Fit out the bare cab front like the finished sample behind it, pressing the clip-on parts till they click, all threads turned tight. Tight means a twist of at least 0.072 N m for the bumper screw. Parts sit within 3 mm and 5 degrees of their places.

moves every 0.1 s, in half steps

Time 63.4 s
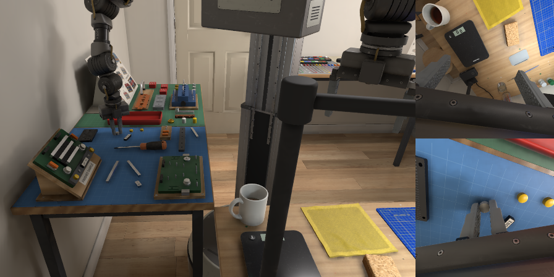C528 R405647532500600500583500555017e398522563 L573560380500600500581500441110e616447388

R526446480500478500500
R548436465500462500500
R575448443500446500500e487484462
R595470429502436499500
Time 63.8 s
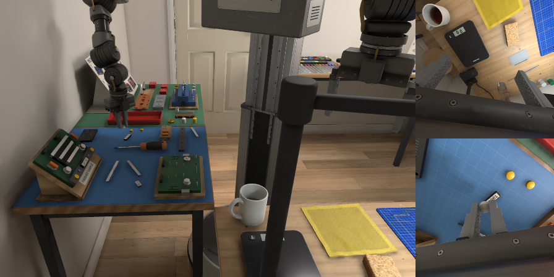C528 R416635524500600499564501577017e396517563 L573560380500600500581500441110e616447388

R606488418502430499500
R605496420502430500500
R605500420500432500500
R607500422500432500500e523538370
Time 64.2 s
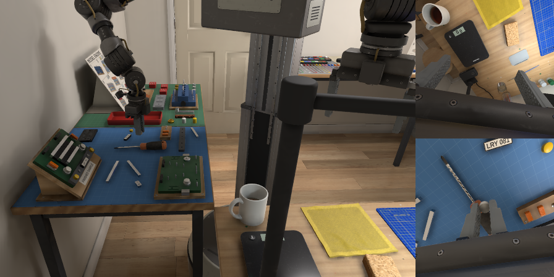C528 R435634510500600500526500597017e397524541 L573560379500600500581500441110e616447388

R607500420500432498500e535534358
R608500418500430500500e546532355
R605500420500430500500e561532359
R607500420500430500500e573526362
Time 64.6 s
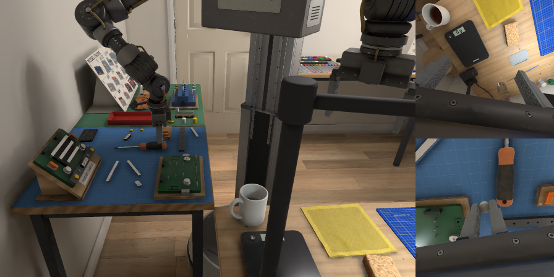C528 R456634494500600500478500598017e406531513 L573560380500600500581500441110e616447388

R607500420500430500500e584522367
R602500423500434500500e589516378
R590504432500438500500e583510402
R572510446500448500500e570508427
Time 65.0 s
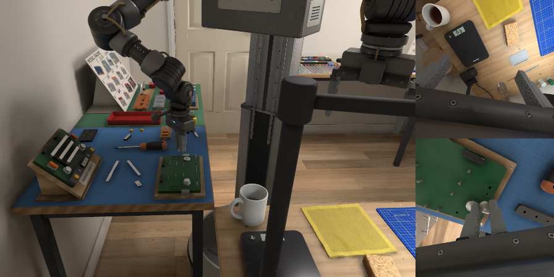C528 R477634479500600500436500577017e423535489 L573560380500600500581500441110e616447388

R541516469500468500500
R518518488498486500500
R503512497498496500500
hold
